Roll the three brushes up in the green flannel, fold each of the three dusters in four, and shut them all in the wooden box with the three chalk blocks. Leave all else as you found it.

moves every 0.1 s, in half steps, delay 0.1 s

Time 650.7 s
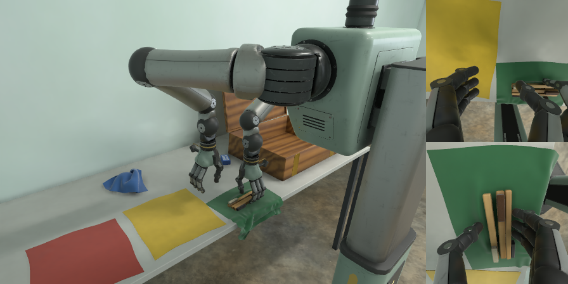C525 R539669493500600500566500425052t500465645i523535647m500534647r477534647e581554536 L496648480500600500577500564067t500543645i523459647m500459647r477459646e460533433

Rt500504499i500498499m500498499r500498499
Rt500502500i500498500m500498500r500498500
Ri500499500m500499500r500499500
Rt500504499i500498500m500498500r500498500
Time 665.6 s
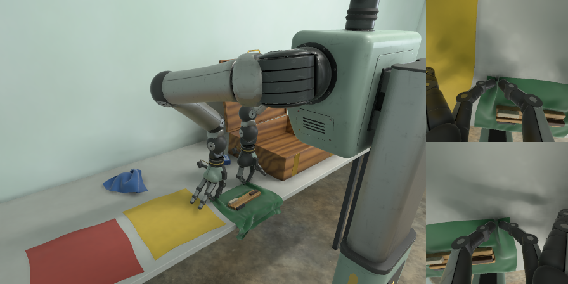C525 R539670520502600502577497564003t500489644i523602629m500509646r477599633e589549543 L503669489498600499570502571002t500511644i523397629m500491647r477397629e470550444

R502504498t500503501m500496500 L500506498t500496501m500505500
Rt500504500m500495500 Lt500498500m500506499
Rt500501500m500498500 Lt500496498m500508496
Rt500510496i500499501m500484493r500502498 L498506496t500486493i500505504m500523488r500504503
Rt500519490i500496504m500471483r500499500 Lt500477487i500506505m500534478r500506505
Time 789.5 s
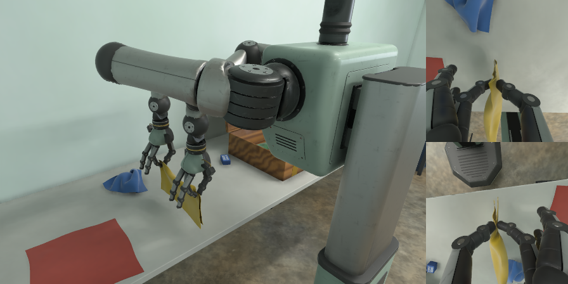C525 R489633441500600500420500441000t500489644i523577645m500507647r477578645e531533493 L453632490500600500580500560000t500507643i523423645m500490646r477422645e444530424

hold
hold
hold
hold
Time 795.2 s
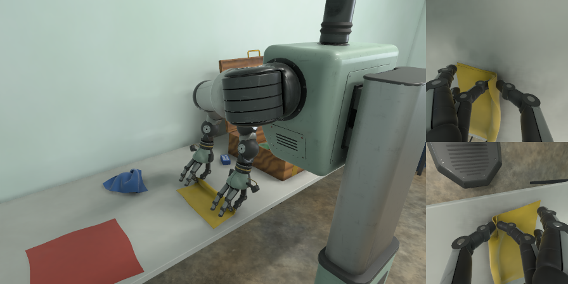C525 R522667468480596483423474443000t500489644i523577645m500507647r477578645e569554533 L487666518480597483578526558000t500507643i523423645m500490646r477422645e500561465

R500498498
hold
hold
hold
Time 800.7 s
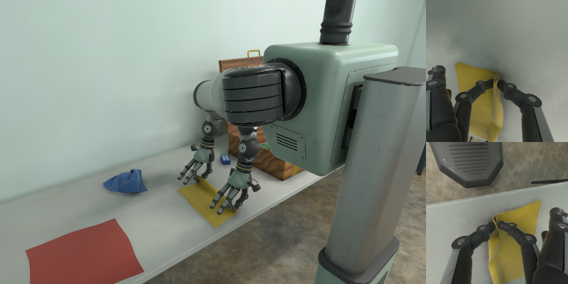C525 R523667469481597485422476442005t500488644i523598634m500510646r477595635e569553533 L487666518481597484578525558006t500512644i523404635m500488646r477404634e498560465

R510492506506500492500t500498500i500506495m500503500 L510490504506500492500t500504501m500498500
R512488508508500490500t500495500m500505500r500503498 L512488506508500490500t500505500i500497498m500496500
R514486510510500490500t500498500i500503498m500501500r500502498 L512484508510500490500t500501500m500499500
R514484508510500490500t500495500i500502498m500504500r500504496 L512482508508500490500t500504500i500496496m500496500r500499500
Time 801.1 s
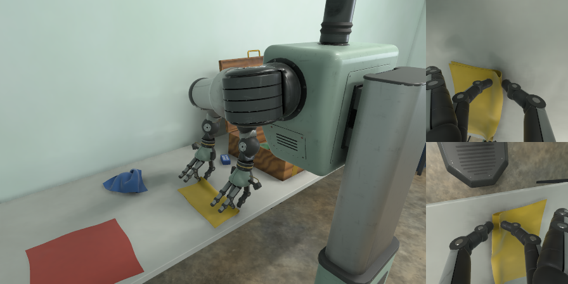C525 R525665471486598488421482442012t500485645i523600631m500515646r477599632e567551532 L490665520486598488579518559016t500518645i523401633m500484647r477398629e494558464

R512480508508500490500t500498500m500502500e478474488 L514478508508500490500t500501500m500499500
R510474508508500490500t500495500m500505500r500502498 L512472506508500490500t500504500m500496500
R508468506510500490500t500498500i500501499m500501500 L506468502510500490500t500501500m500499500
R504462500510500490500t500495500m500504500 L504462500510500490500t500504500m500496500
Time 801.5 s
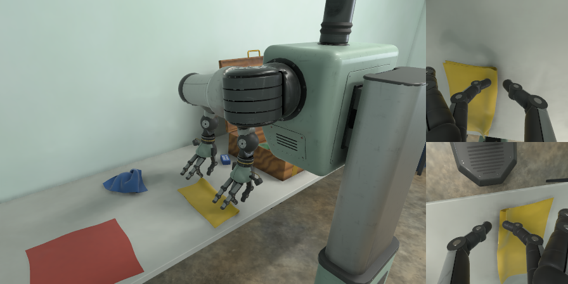C525 R528660474494600495420492441021t500480645i523602630m500519646r477602629e561544529 L493659522494600495580508559022t500521645i523398629m500481647r477397629e483552461

R500458496510500490500t500498500m500502500 L500456498508500490500t500501500m500499500
R496452494506500492500t500495500m500505500 L494450494506500492500t500504500m500496500
R492448490t500498500m500502500 L490446490t500501500m500499500
R490446486t500496500m500504500 L488444486t500504500m500496500
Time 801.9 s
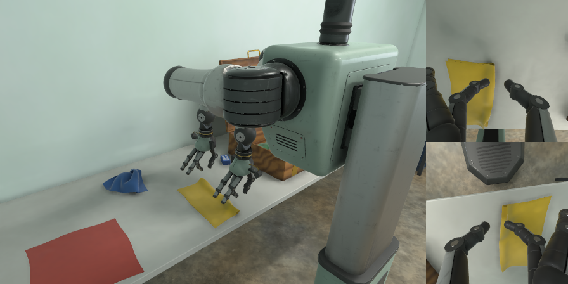C525 R528652474500600500420500441026t500477645i523602629m500521646r477602629e557539527 L492651522500600500580500559026t500523645i523397629m500479647r477397629e476548458

R486444486t500498500m500501500e490458488 L488444484t500501500m500499500
R484442484t500495500m500504500 L484442484t500504500m500496500
R484446484t500493500m500507500 L482444482t500507500m500494500
R492468490t500490500m500510500 L490466488t500510500m500490500e492472494
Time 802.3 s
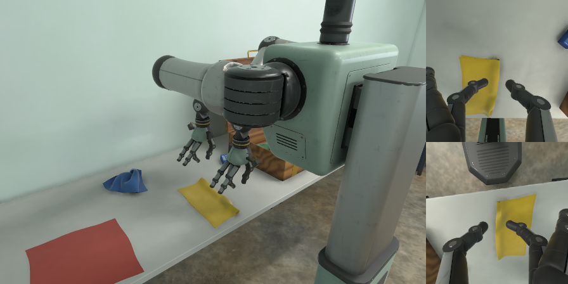C525 R524638470500600500420500441034t500473645i523602629m500525646r477602629e555528524 L489638519500600501580499560033t500526645i523397629m500475647r477397629e468538453

R498488496t500489500m500511500 Lt500512500m500489500
hold
hold
hold
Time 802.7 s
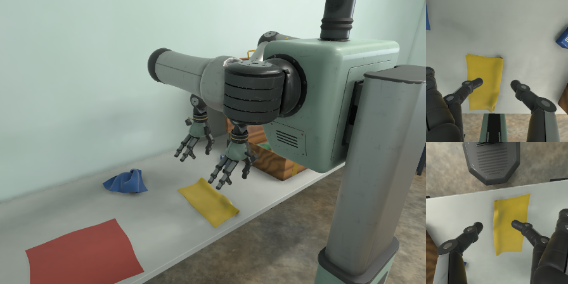C525 R524636470500600500420500441055t500463645i523602629m500536646r477602629e555527524 L488635518500600500580500560055t500537645i523397629m500465647r477397629e468536453

L502496498
hold
L502496500
hold
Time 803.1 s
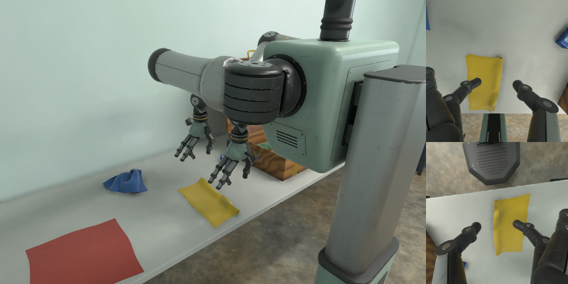C525 R524636470500600500420500441058t500462645i523602629m500537646r477602629e555527524 L488635518500600500580499560057t500538645i523397629m500464647r477397629e468536453

hold
hold
R500502506500486502500 L496502482498486500500m500499500
R498504516500472502500t500499500m500501500 L492506466498472500500t500501500m500498500e480500482
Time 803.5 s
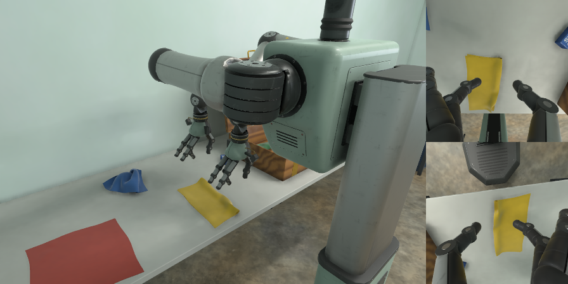C525 R524636470500600500420500441058t500461645i523602629m500537646r477602629e555527524 L488635519500600500580500560057t500538645i523397629m500464647r477397629e468536453

R498506522500466502500 L487508458498468500500e470502476
R498506520500468502500t500498500m500502500 L487506460498468500500e470506476
R498504520500468502500m500501500 L487506462498466498500t500501500
R498508522500468502500m500501500 L487510460498468498500t500502500m500499500
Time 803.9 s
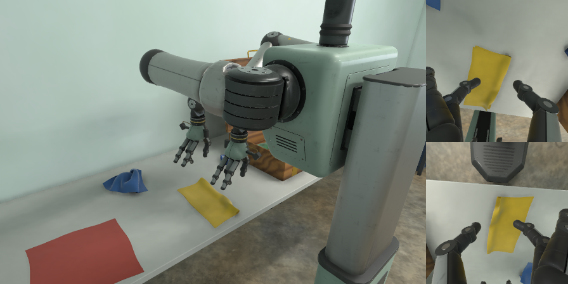C525 R523637474499600500435499424059t500461645i523602629m500538646r477602629e558527526 L485636511501600499565500576059t500539645i523397629m500462647r477397629e462536448

R498508522500468502500m500501500 L487508460498468500500
R498508520500466502500t500499500 L487506460498468500500m500499500e474504476
R498506520500466504500m500501500 L487506460498468498500m500499500e476500474
R498506522500468504500t500499500m500501500 L489508460498468498500t500501500
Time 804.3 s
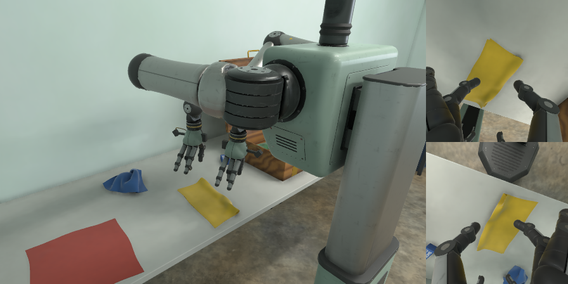C525 R522639479498600499456498410061t500460645i523602629m500538646r477602629e561527528 L482639503502600498545501590061t500540645i523397629m500462647r477397629e456538442

R498508520500468502500t500499500m500501500 L489510460498468500500m500499500
R498506520500468502500t500498500m500502500 L487508462498468500500t500502500m500498500
R498506522500468502500 L487506462498468498500t500501500
R498506522500468502500e510492504 L489508462498468498500t500502500
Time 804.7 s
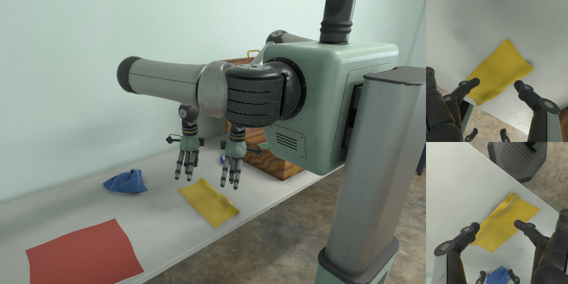C525 R522641484496600498480498402063t500459645i523602629m500539646r477602629e564526530 L480641495503600498521501598063t500541645i523397629m500461647r477397629e450540435

R496508520500468502500 L491510462498468500500t500501500
R494510518502468502500 L496510466498468500500
R488514516500468502500 L500512472500466500500
R484518514500466502500 L508518474500466500500
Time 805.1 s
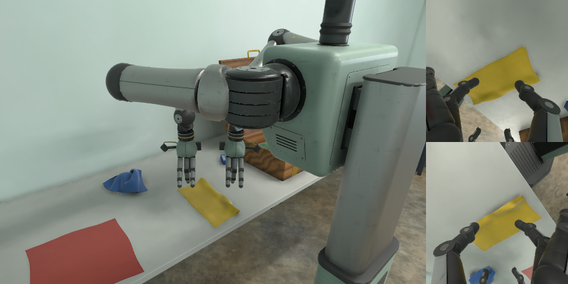C525 R520643489496600498507498400065t500458645i523602629m500540646r477602629e565525531 L477643486505600498494502600065t500542645i523397629m500460647r477397629e445544427

R480520512500466502500 L514522478500468500500
R478524512500468502500e486522494 L518522482500468500500
R476526510500468500500e492534500 L520524484500468500500
R474526510500468500500 L522524486500468500500
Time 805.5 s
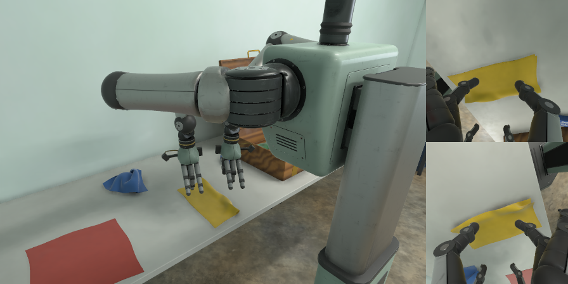C525 R516648492496600496529498404065t500458645i523602629m500540646r477602629e563528530 L480648482505600499472502596065t500542645i523397629m500460647r477397629e444547424

R476526508500468500500 L520526486500468500500
R478526508502468502500 L518526488500470500500
R484528506500474502500 L516528488500474500500
R488530506500484500500 L514530490500480500500
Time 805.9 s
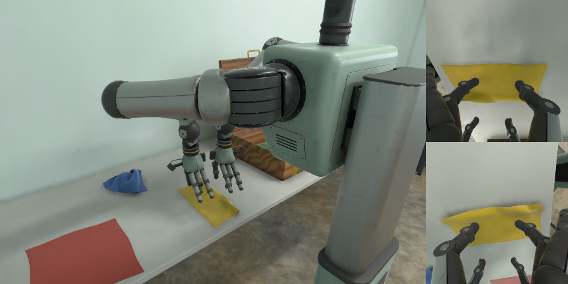C525 R510655494497600495553498415065t500458645i523602629m500540646r477602629e559534528 L484655479505600500448502585065t500542645i523397629m500460647r477397629e444555423

R494534504500492500500 L510532494
R498536500e494540498 L508536496
R500536500e506552504 L504536498500500500500
R500534500e508554504 L502534498
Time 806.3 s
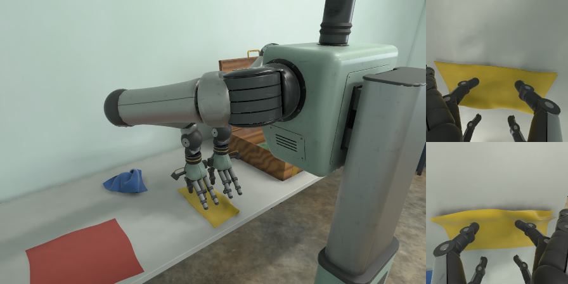C525 R508662495498600495558497419065t500458645i523602629m500540646r477602629e558542527 L485662478505600501443503582065t500542645i523397629m500460647r477397629e446559423

R502522500 L502520500
hold
hold
hold
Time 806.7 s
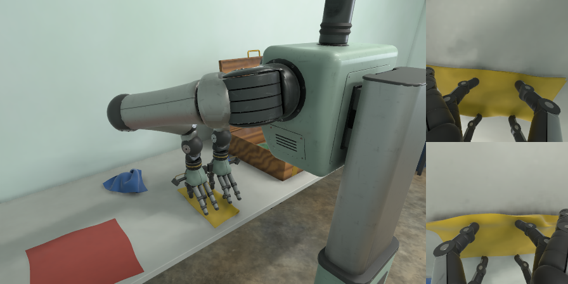C525 R508666495498600495558497419065t500458645i523602629m500540646r477602629e559546528 L485666478505600501443503582065t500542645i523397629m500460647r477397629e446561423

hold
hold
L500500500
hold
L502500500
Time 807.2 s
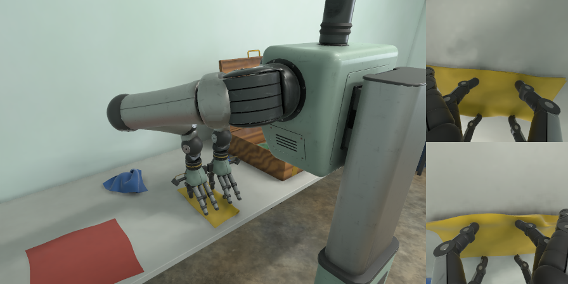C525 R508666495498600495558497419065t500458645i523602629m500540646r477602629e559546528 L485666478505600501443503582065t500542645i523397629m500460647r477397629e446561423

hold
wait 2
R502500498 L502500498
R502502498 L502504498
R502506498 L502506500
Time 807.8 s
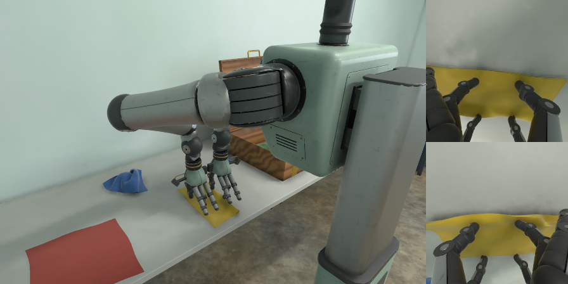C525 R508667495497600495558497418065t500458645i523602629m500540646r477602629e559546527 L485667478506600501443503582065t500542645i523397629m500460647r477397629e446562423

R502506498 L502506500
R502506500 L502504500
R502504500 L502504500
R502504498 L502506500
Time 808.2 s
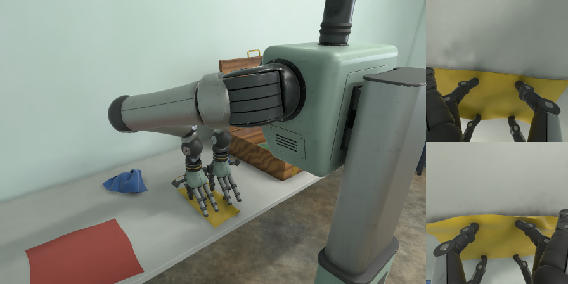C525 R508668495498600495558497419065t500458645i523602629m500540646r477602629e558547527 L485668479505600501443503582065t500542645i523397629m500460647r477397629e447562424

R500504498 L504506498
R500506500 L504508498
R500506500 L502506498t500501500
R502506500
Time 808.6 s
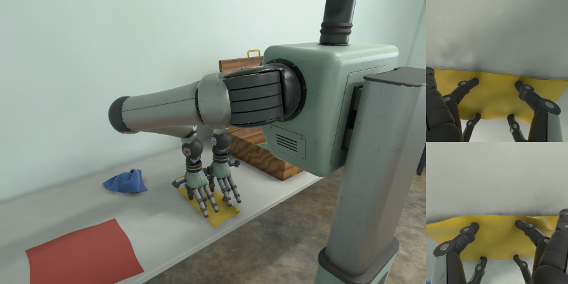C525 R508669495497600495558498419065t500458645i523602629m500540646r477602629e558548527 L485669479505600502442501582065t500542645i523397629m500459647r477397629e447563424

R502506500
Lt500502500
Rt500498500
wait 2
R502504500t500503500m500496500 Lt500497501m500503500
R500506502t500505500m500495500 L500506502t500495501m500505500
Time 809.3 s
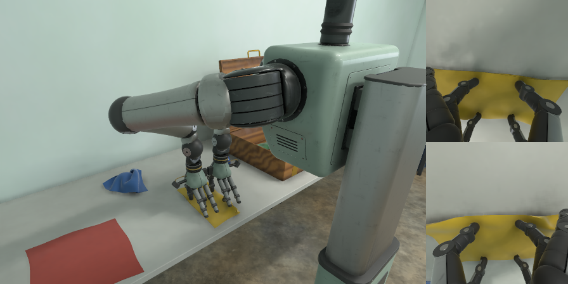C525 R508670495497600496558499418064t500459644i523602629m500541646r477602629e558548527 L485669479505600502442502582065t500542644i523397629m500460647r477397629e447563424

R498506504 L498506504
R500504504t500505501m500495500 L500506504t500495500m500505500
R500504504t500504501m500495500 L500506504496500498500t500495500m500505500
R498506504496500498500t500504501m500495500 L498506504t500495500m500505500
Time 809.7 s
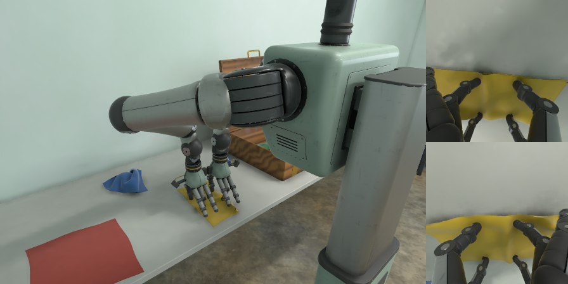C525 R507670496497600496558498418056t500463644i523602629m500537646r477602629e558548527 L485669480505600502442501582057t500538645i523397629m500463647r477397629e447563424

R500506504t500504500m500495500 L498506502t500495500m500505500
R500506504t500504500m500495500 L500506502t500496501m500505500
R500506504t500504500m500495500 L500506502496502498500t500496501m500505500
R500506504t500503501m500495500 L498506502t500496501m500505500
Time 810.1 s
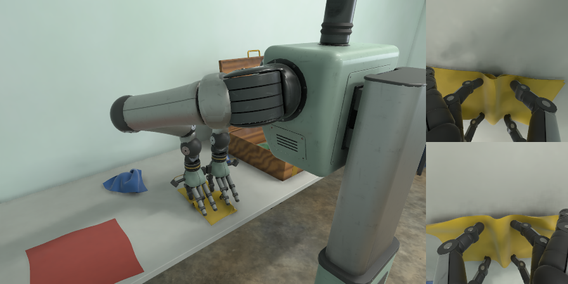C525 R506670497497600495558498418044t500469644i523602629m500531646r477602629e558548527 L484669481505600501442502582046t500532644i523397629m500468647r477397629e447562425

R500506504t500503501m500495500 L498506502t500496501m500505500
R500506504496500496500t500503501m500495500 L500506502496500498500t500496500m500505500
R500506504t500503501m500495500 L500506502t500496500m500505500
R500506502t500503501m500495500 L498506504t500496500m500505500
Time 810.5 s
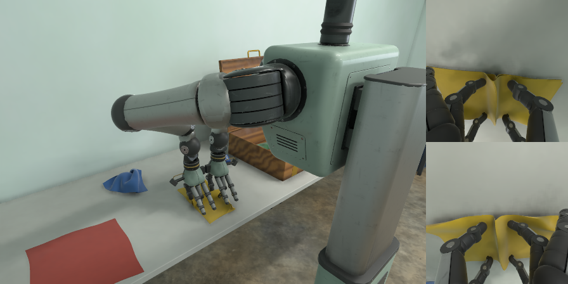C525 R506669498497600494558497418035t500473644i523602629m500526646r477602629e558548527 L483668482506600500443503582037t500528645i523397629m500473647r477397629e448562426

R500506502t500503501m500495500 Lt500496501m500505500
R500506502t500503501m500495500 L500506502498500498500t500497501m500505500
R500506502t500502501m500495500 L500506502t500497501m500506500
R500506502t500502501m500495500 L500506502496500498500t500496501m500506500
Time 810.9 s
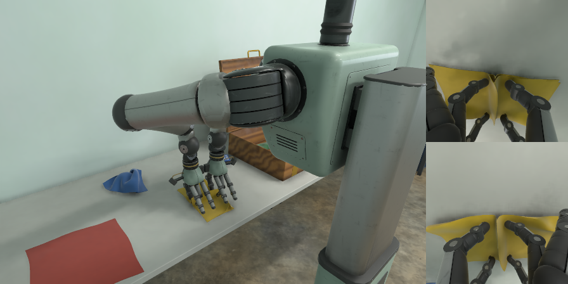C525 R505669499498600494558496418024t500479644i523602629m500520646r477602629e558548526 L482668483506600500442504582027t500523644i523397629m500478647r477397629e448562426

R500506504496500498500t500502501m500495500 L498506504m500506500
R500506504t500502501m500495500 L498506504t500497501m500506500
R500506504t500502501m500495500 L500506502498502498500t500497501m500506500
R500508504t500502502m500494500 L500506502t500497501m500506500
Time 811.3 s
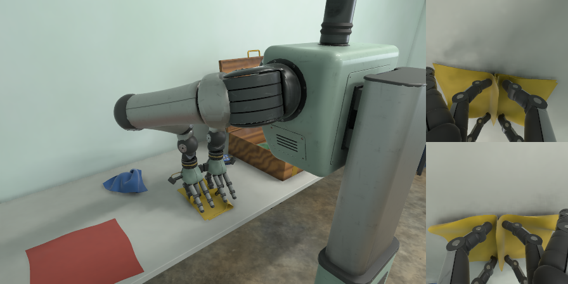C525 R504669500498600493558495418016t500483644i523602629m500516647r477602629e558548527 L481668484507600499442505582016t500517644i523397629m500484647r477397629e449562428

R498508504t500502501 L498506502498500498500t500497501m500507500
R498506504498500498500t500503501m500498499 L498508504t500496501m500507499
R498508504t500503501 L498508502t500496501m500508499
Rt500504501 Lt500496500m500503498
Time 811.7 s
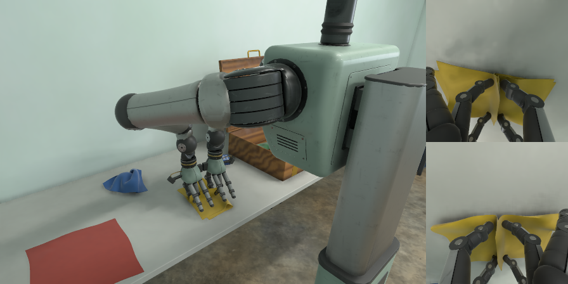C525 R503669501499600492558494418013t500487644i523602629m500517648r477602629e557549526 L481668485508600498443506582008t500513645i523397629m500487648r477397629e449562428

R502506500t500503501 L500506500t500495500
Rt500504501m500497499 Lt500495498i500501501m500513495r500501501
Rt500502500 Lt500487493i500504503m500527487r500503503
Rt500508496i500498502m500483493r500498502 Lt500479488i500506505m500539477r500506505
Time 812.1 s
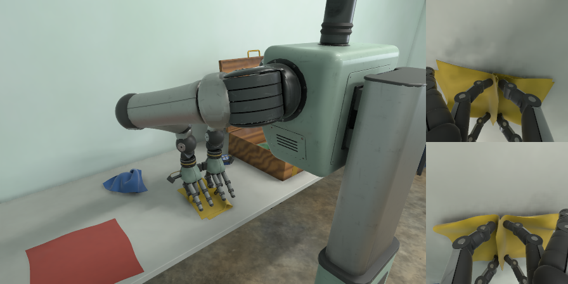C525 R503669502499600492558494418011t500490645i523602629m500519648r477602629e557548526 L481668486508600498443506582006t500510645i523398629m500487648r477397629e449562429

Rt500516491i500494505m500469485r500495504 Lt500478488i500506505m500540475r500507506
Rt500523487m500461478r500494505 Li500506505m500538476r500507505
R504504498t500521488i500494505m500466481r500494505 Li500506505r500506505
Ri500494505m500468482r500494505 Li500507505r500507505
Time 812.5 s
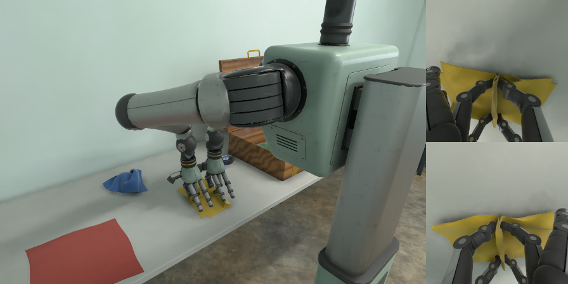C525 R503669502499600491558493419002t500492643i523597633m500512644r477598633e557548526 L481669486508600498443507582000t500508643i523405635m500490646r477405636e449562429

Ri500493505r500493505 Li500507504r500507504
Ri500493505r500493505 L500502498i500507504
R502498500r500493504 L500496498i500507504r500505503
R504488500i500494503r500493504 L500488498i500507504r500507504
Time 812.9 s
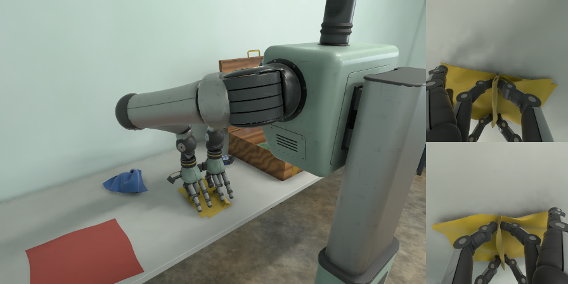C525 R503669501499600491558493419001t500493643i523591639m500512644r477591638e557548526 L481669485508600498443507582000t500508643i523412640m500490646r477413640e449562429

R504480500r500493504 L500478498i500507504m500537476r500507504
R504474498i500496502r500493504 L502470498i500507503r500504502
R504468496i500494503r500493504 L502466496r500502501
R506464496i500494503 L504464496r500502501
